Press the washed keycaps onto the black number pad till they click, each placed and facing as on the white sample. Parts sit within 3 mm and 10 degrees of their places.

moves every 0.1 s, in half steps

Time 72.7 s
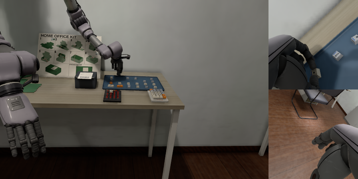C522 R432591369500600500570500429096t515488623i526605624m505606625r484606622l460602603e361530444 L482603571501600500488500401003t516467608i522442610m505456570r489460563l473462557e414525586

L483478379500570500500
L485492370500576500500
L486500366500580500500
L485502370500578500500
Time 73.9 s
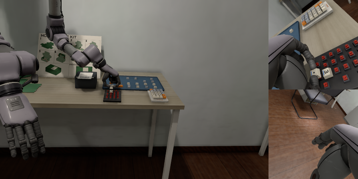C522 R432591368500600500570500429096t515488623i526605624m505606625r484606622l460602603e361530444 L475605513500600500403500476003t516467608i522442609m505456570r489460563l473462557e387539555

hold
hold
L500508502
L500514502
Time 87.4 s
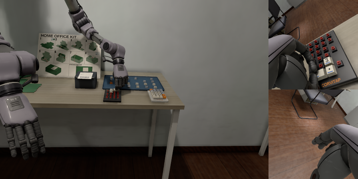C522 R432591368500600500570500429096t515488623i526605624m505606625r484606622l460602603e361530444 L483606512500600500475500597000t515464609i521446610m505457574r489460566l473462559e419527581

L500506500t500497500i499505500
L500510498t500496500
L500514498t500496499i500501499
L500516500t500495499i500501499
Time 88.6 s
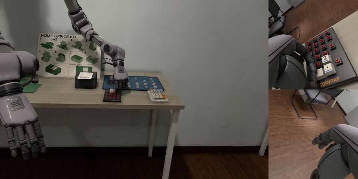C522 R432591368500600500570500429096t515488623i526605624m505606625r484606622l460602603e361530444 L484609512500600500475500597000t515460606i521452607m505457568r489460560l473462555e419528579

L497496503t501496500i500502499m500500501r500500501
L498476509500498500500t501505502i501491502m500500504r500500504l500500503
L505462536500492500500t500511502i501484502m500500506r500500506l500500505
L510462567500488500500t500512502i501486502r500500505
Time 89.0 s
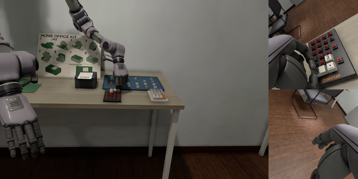C522 R432591368500600500570500429096t515488623i526605624m505606625r484606622l460602603e361530444 L484604517500600500471500596004t516467608i522440609m505457573r489460565l473462558e420525584

L514478591500484500500t500508501
L512496598500482500500t500503500
L511514586500484500500
L509524570500486500500
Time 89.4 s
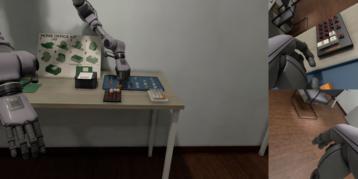C522 R432591368500600500570500429096t515488623i526605624m505606625r484606622l460602603e361530444 L486604535500600500460500592011t515472608i522435610m505457574r489460566l473462559e424511598

L506530540
L502532518500496500500
L501520504
L500508500
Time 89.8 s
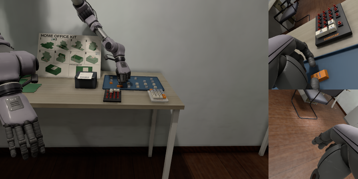C522 R432591368500600500570500429096t515488623i526605624m505606625r484606622l460602603e361530444 L487608539500600500458500591011t515472608i522435610m505457574r489460566l473462559e423512597

hold
hold
L500510500
L500518500
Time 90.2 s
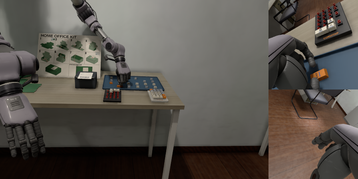C522 R432591368500600500570500429096t515488623i526605624m505606625r484606622l460602603e361530444 L487610539500600500458500591011t515472608i522435610m505457574r489460566l473462559e423513597

L500520500
L500516500t500497500i500502500
L500510500t500493500i499505500
L500506500t500494500i499505500
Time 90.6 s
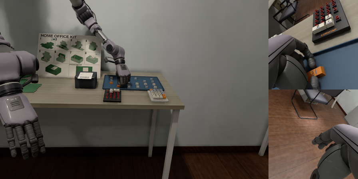C522 R432591368500600500570500429096t515488623i526605624m505606625r484606622l460602603e361530444 L487613539500600500458500591005t515468608i522439610m505457574r489460566l473462559e422515594

Lt500497500i499506500
Lt500501500i500503500
Lt500502499i500502498m500500499r500500499l500500499
Lm500500498r500500498l500500498
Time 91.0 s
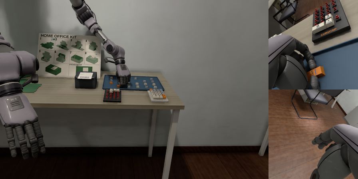C522 R432591368500600500570500429096t515488623i526605624m505606625r484606622l460602603e361530444 L487613539500600500458500591004t515468608i522442609m505457573r489460566l473462559e422516594

Lt501498499i500502499m500500497r500500497
Ll500500498
hold
Lt500498500m500500499
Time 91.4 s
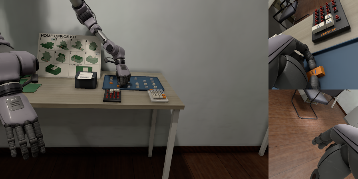C522 R432591368500600500570500429096t515488623i526605624m505606625r484606622l460602603e361530444 L487613539500600500458500591004t516468608i522442610m505457571r489460563l473462557e422516594

L500496498r500499499
L499478496500504500500
L496458493500514500500
L489452482500536500500
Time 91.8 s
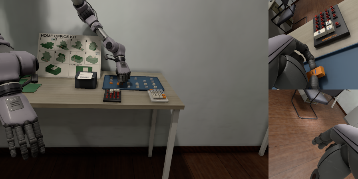C522 R432591368500600500570500429096t515488623i526605624m505606625r484606622l460602603e361530444 L486607538500600500464500593004t515468608i522442610m505457570r489459562l473462557e424512597

L482460467500556500500
L479472458498568500500
L476482454499572502500
L477490456500574502500
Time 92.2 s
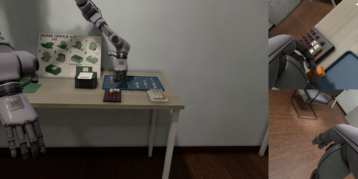C522 R432591368500600500570500429096t515488623i526605624m505606625r484606622l460602603e361530444 L482602530501600500511500599004t515468608i522442610m505457570r489459562l473462557e431510595

L476496454500572502500
L476500454499574502500
L476500454499574502500
L477500456500572502500
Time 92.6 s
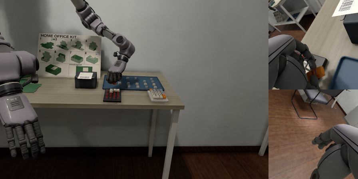C522 R432591368500600500570500429096t515488623i526605624m505606625r484606622l460602603e361530444 L477602521500600499559500581004t515468608i522442610m505457570r489459562l473462557e433521582

L477500456502572500500
L476502454500574500500
L477504456500572502500
L480504462502562501500
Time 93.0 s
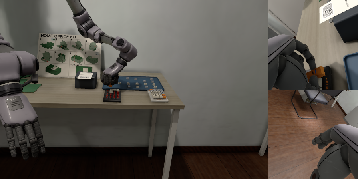C522 R432591368500600500570500429096t515488623i526605624m505606625r484606622l460602603e361530444 L472602513500600499590500543003t515468608i522442610m505457570r489459562l473462557e432531564

L484506467502550501500
L488514476502536500500
L492518485502522500500
L495514495
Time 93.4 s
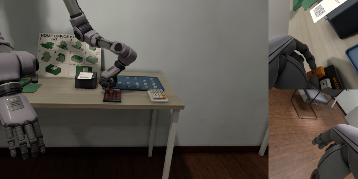C522 R432591368500600500570500429096t515488623i526605624m505606625r484606622l460602603e361530444 L470605509500600500598500521003t515468608i522442610m505457570r489459562l473462557e430535550

hold
L500500500500500500500
hold
L502500500
L500506500500498500500
